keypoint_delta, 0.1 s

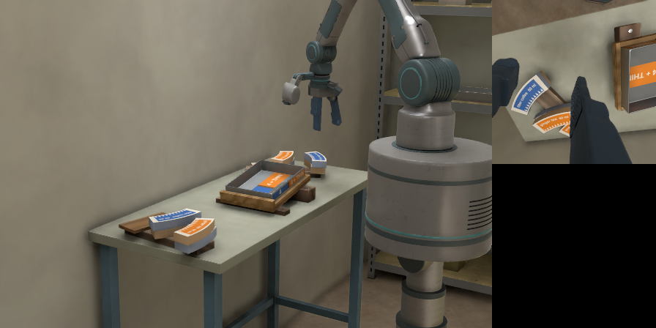R 243 488 2399, 0 100 5, -86 2 -51, 66. Camera 704, 0 25 97, 100 -1 0

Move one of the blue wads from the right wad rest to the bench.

R497534555503497508491499531
